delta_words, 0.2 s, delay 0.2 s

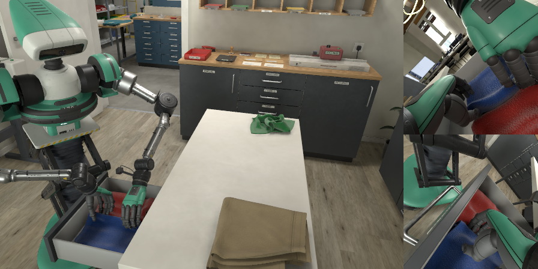R -384 817 861, 5 95 -31, 23 29 93, 36, tips 15 21 124, 21 73 125, 4 73 125, -12 71 122, -28 72 110. L -250 820 828, 3 96 -29, 24 28 93, 35, tips 15 -22 124, 21 -72 126, 4 -71 125, -13 -69 122, -28 -74 110. Base. Camera 1520, 1 47 88, 100 -2 0

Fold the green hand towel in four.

R up 1 tipaway 0 close 1t500499500i500500500m500499500r499502500l501503499 L up 1 away 1 tipaway 1 open 1t500500500i500499499m500499500r500496500l500499500 B500500500
